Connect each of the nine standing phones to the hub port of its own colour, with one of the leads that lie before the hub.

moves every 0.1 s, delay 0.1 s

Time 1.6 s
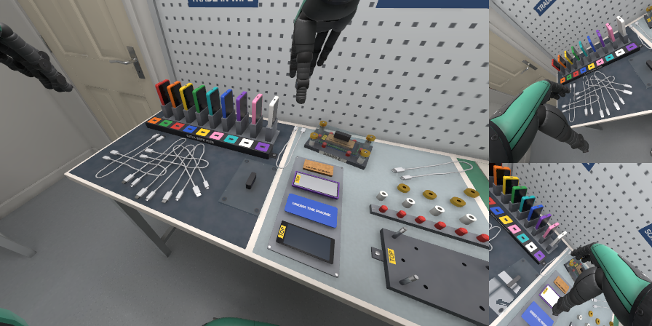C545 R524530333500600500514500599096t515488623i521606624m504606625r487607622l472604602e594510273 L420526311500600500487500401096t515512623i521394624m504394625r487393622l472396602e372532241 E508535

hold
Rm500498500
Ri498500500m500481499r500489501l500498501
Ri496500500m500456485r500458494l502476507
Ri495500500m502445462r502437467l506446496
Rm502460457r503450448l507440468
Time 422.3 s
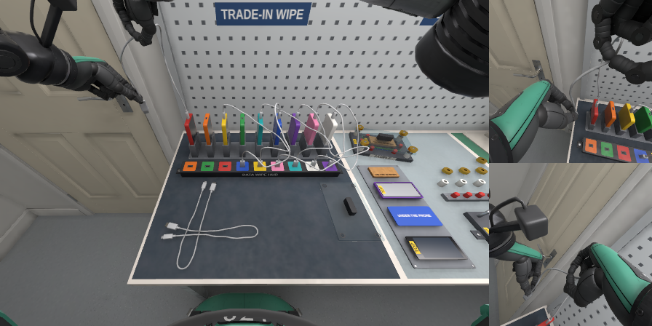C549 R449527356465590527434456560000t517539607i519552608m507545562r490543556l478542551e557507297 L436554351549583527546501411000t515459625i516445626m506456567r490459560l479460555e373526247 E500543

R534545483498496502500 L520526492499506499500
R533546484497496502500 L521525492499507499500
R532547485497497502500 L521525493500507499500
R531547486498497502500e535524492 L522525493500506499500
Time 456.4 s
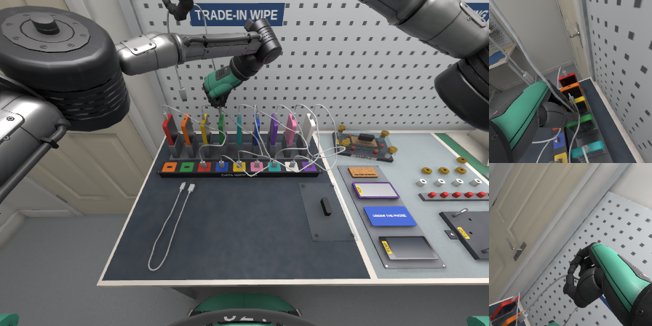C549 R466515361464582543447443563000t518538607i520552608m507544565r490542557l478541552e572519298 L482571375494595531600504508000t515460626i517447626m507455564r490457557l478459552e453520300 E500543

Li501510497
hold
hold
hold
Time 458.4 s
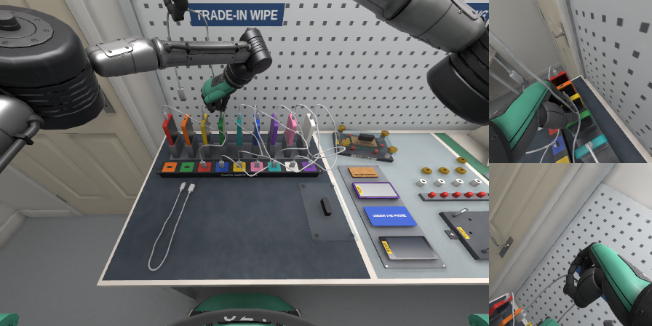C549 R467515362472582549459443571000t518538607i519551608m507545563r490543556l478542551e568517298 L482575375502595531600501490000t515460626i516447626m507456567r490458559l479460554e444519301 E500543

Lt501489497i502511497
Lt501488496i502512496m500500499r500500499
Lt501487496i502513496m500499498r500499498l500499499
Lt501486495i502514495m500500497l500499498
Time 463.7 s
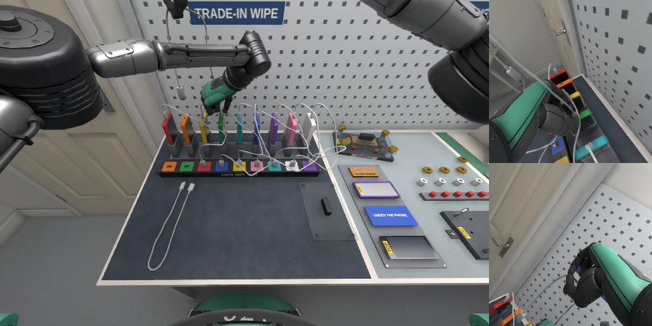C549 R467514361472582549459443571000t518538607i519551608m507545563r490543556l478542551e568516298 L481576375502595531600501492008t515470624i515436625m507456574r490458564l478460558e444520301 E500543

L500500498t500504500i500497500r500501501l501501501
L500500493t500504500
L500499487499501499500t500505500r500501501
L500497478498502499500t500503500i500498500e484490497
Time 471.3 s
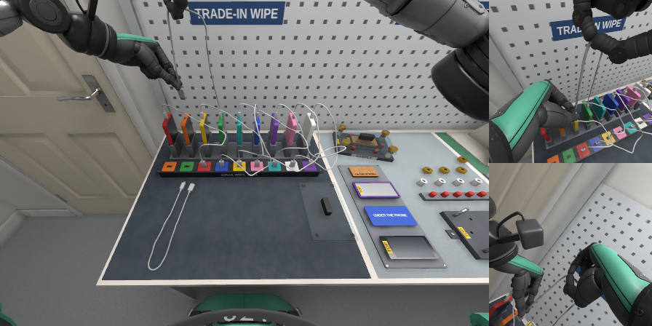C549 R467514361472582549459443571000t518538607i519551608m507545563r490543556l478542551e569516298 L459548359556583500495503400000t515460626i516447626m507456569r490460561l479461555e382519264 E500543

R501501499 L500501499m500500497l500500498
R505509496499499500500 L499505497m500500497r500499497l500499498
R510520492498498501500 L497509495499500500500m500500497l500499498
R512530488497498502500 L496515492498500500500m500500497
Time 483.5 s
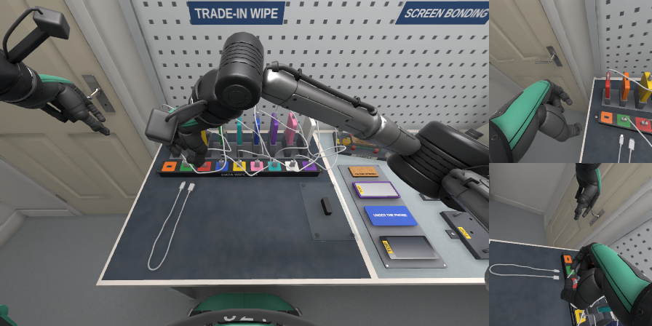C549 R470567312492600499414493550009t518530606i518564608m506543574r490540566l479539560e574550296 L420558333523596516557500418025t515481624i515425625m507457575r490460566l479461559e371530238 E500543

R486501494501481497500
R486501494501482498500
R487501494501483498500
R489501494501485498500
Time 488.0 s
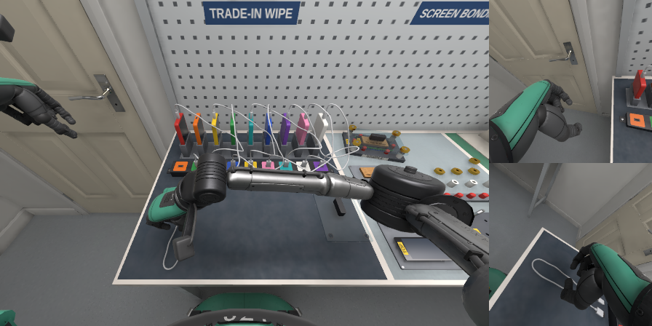C549 R460606292500600500400500510009t518530606i518564608m506543574r490540566l479539560e568568291 L402558330523596515556500417025t515481624i515425625m507457575r490460566l479461559e371533226 E500543

L492498498
hold
hold
hold
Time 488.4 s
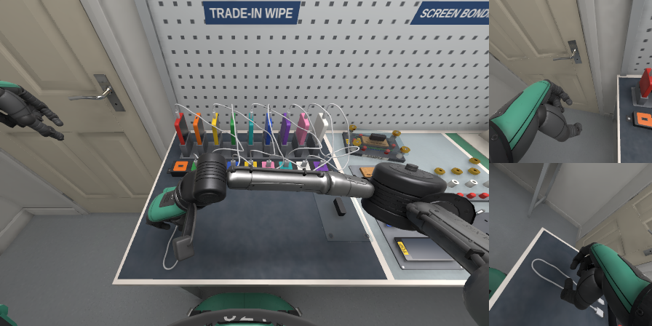C549 R460606292500600500400500510009t518530606i518564608m506543574r490540566l479539560e568567291 L398558329523596515556500417025t515481624i515425625m507457575r490460566l479461559e371535223 E500543

hold
L500500500
R499500500
hold
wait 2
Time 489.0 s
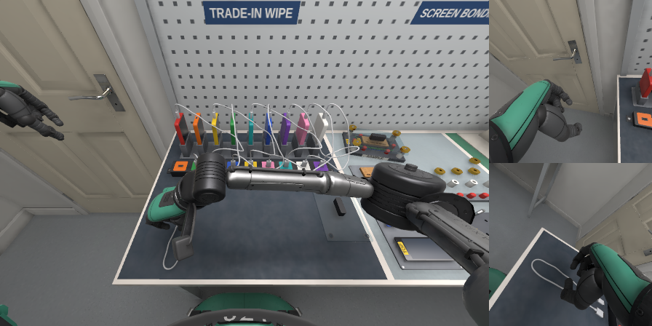C549 R460606292500600500400500510009t518530606i518564608m506543574r490540566l479539560e568567291 L398558329523596515556500417025t515481624i515425625m507457575r490460566l479461559e371535223 E500543

R502507500
R503515500
R504522500
R504525501
R504525501
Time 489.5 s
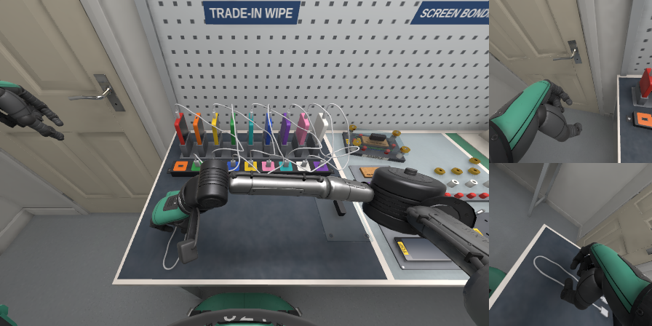C549 R461611292500600500400500510009t518530606i518564608m506543574r490540566l479539560e569569290 L398558329523596515556500417025t515481624i515425625m507457575r490460566l479461559e371535223 E500543

R504524501
R502519500
R501516500
R500511500
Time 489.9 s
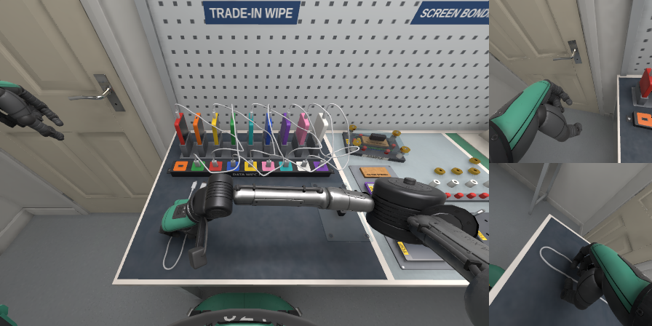C549 R462621292500600500400500510009t518530606i518564608m506543574r490540566l479539560e571573287 L398558329523596515556500417025t515481624i515425625m507457575r490460566l479461559e371535223 E500543

R500508500
hold
R500501500
hold
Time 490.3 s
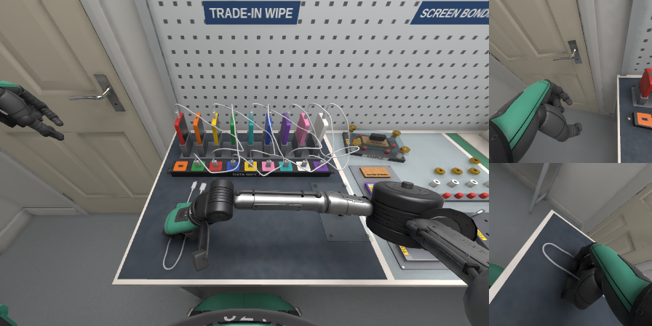C549 R462624292500600500400500510009t518530606i518564608m506543574r490540566l479539560e570574286 L398558329523596515556500417025t515481624i515425625m507457575r490460566l479461559e371535223 E500543

hold
R500502500
R500504500
hold
Rt500500501
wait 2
Rt500505501i500496501
hold
Ri500495500
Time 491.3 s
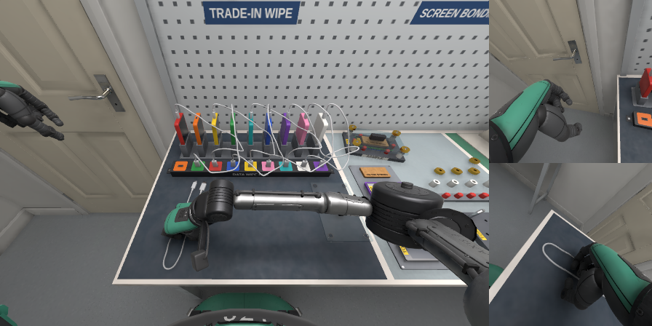C549 R462624293500600500400500510008t518531606i518563607m506543574r490540566l479539560e570574286 L398558329523596515556500417025t515481624i515425625m507457575r490460566l479461559e371535223 E500543

Ri500495500
hold
Rt500501500i500496500
Rt500502500i500496500
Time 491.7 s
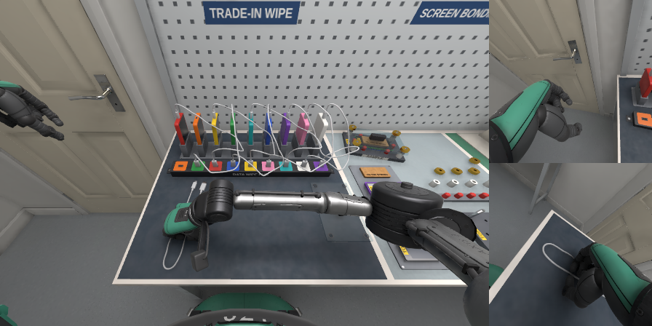C549 R462624293500600500400500510001t517535606i518558607m506543574r490540566l479539560e570574286 L398558329523596515556500417025t515481624i515425625m507457575r490460566l479461559e371535223 E500543

Ri500496501
Rt500503501i500496501
Ri500496501
Rt500503500i501496500
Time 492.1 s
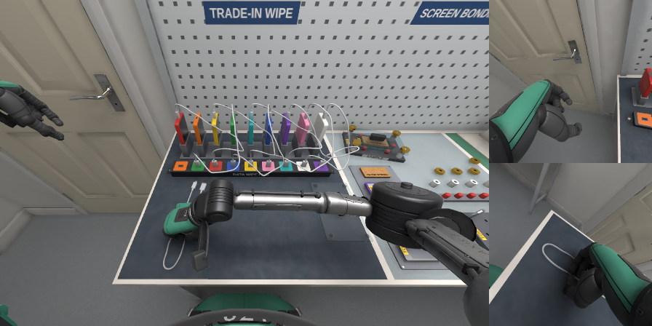C549 R462624293499600500400499510000t517537606i519555607m506543574r490540566l479539560e570574286 L398558329523596515556500417025t515481624i515425625m507457575r490460566l479461559e371535223 E500543

Rt500504500i501496500
Rt500504500i500496499
Rt500504500
Rt500501499i500498499l500500499
Rt501504498i501496498m500500498r500501498l500500498
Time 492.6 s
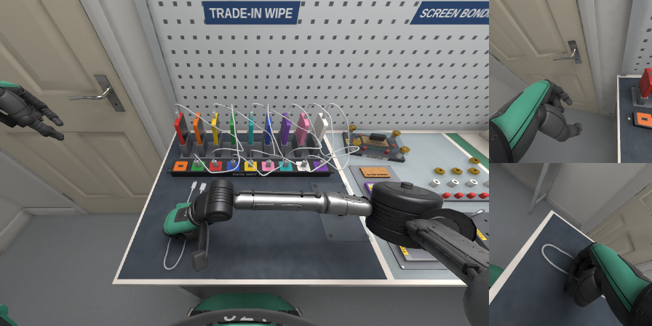C549 R462624293499600500400499510000t517539606i519553608m506543574r490540565l479539559e570574286 L398558329523596515556500417025t515481624i515425625m507457575r490460566l479461559e371535223 E500543

Rm500500497r500500497l501500497
Rm500500497r500500497
Rt500504498m500500497r500500497l501501497
Rm500500497r500500497
Rm500500497r500500497l500500498
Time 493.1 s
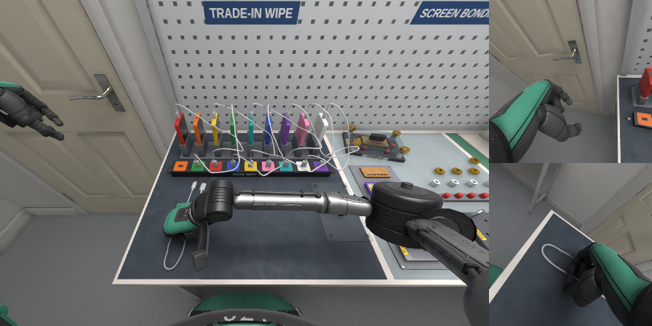C549 R462624293499600500400499510000t518539606i519553608m506543570r490540562l479540556e570574286 L398558329523596515556500417025t515481624i515425625m507457575r490460566l479461559e371535223 E500543

R501502500m500500497l500500498
R501499500m500500497r500501498
R501495500m500501498l500501498
R501491500m500501498
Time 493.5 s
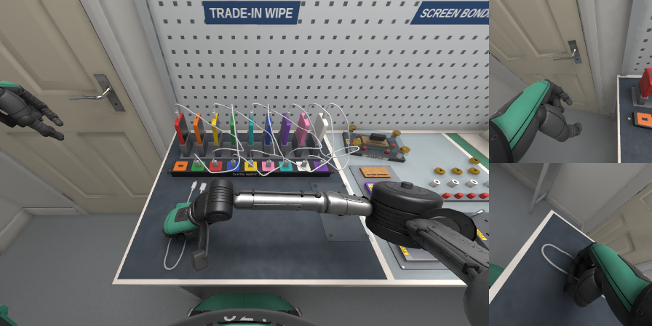C549 R462624292500600500400500510000t518539607i519552608m506543566r491541559l479540553e570574286 L398558329523596515556500417025t515481624i515425625m507457575r490460566l479461559e371535223 E500543

R500487500r499501499l500501499
R500485500
R499481501500501500500r499501499
R498475505500503501500
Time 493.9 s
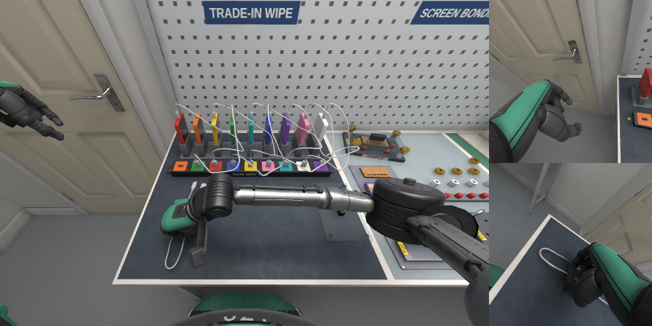C549 R462619293500600500400500510000t518539607i519552608m506544564r490542558l478541552e570573287 L398558329523596515556500417025t515481624i515425625m507457575r490460566l479461559e371535223 E500543

R496467509500504501500e498486509
R496461512500505502500
R496456517500506503500
R498456521501508504500
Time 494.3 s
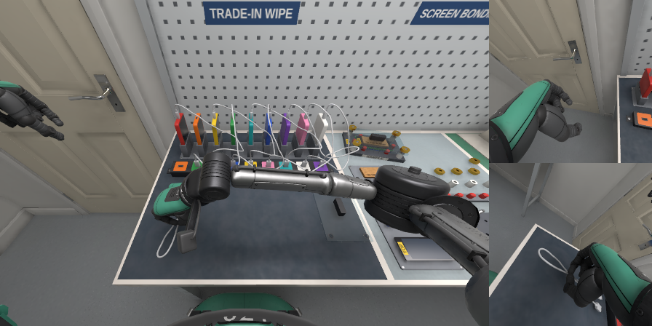C549 R461605297498600501401497516000t518539607i519552608m506544564r490542557l478541552e570568290 L398558329523596515556500417025t515481624i515425625m507457575r490460566l479461559e371535223 E500543

R500456524501509506500
R501458527502509507500
R501458528502509507500
R500458527502509507500
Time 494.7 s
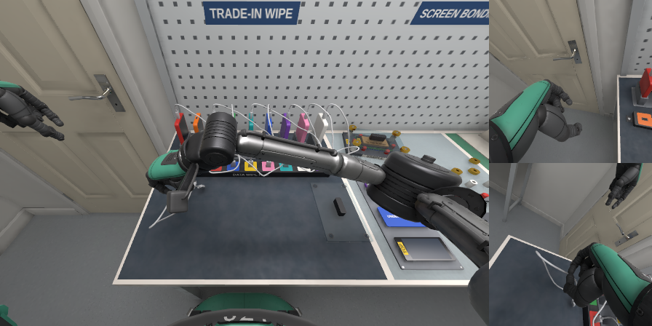C549 R460587307489599504405489528000t518539607i519552608m506544564r490542557l478541552e570563293 L398558329523596515556500417025t515481624i515425625m507457575r490460566l479461559e371535223 E500543

R499457524503509508500
R497456522504509508500e500485506
R496455521504509509500
R494454519504509509500
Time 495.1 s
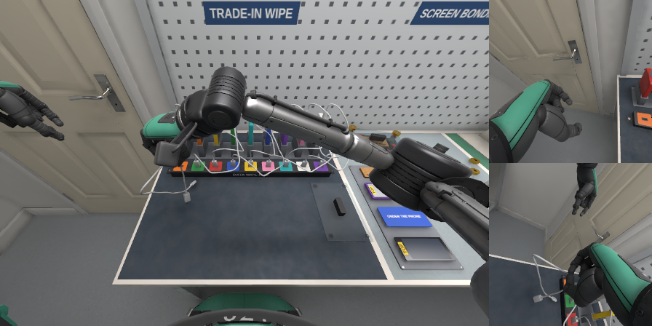C549 R459570317480597510411477539000t518539607i519552608m506544564r490542557l478541552e570558295 L398558329523596515556500417025t515481624i515425625m507457575r490460566l479461559e371535223 E500543

R494455518505509509500
R493455517505509509500
R494454517505509508500
R494454517504508508500
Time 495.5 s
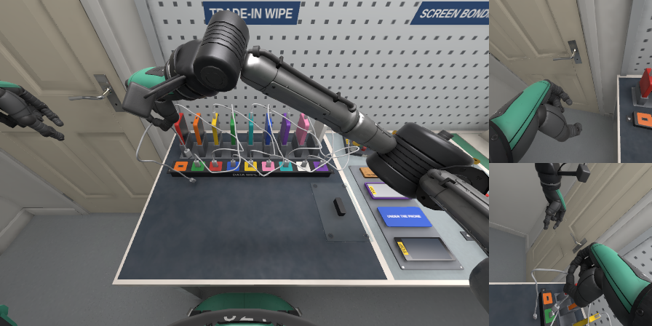C549 R456551325469593519420464548000t518539607i519552608m506544564r490542557l478541552e567552298 L398558329523596515556500417025t515481624i515425625m507457575r490460566l479461559e371535223 E500543

R495454516504507507500
R496453516504507506500
R497453515503506505500e489474505
R498453515503505504500
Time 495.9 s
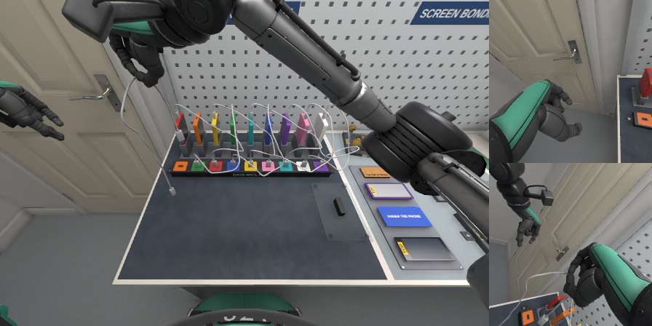C549 R454532332464589528429454553000t518539607i519552608m506544564r490542557l478541552e562545300 L398558329523596515556500417025t515481624i515425625m507457575r490460566l479461559e371535223 E500543

R500452515502504503500 L506500500
R500452515502504502500 L515501501500499500500
R501452516502504501500 L528501503500498500500
R501454517502504501500 L541502504500498500500
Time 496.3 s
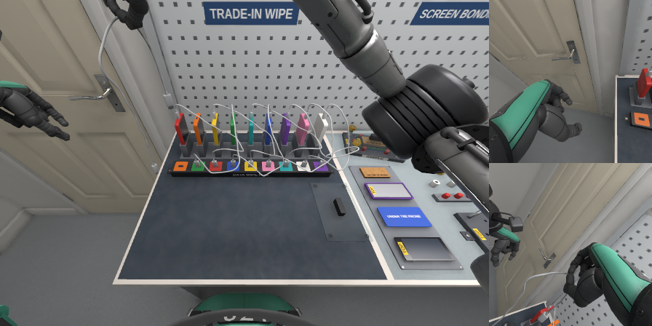C549 R453513339462587532434450556000t518539607i519552608m506544564r490542557l478541552e558534301 L402559329523596516557500418025t515481624i515425625m507457575r490460566l479461559e371535224 E500543

R501458521501505502500 L549503504500497500500
R502466526502506502500 L551504504500497500500
R501475529503507502500 L549503504500497500500
R501483530503507503500 L546503504500498500500
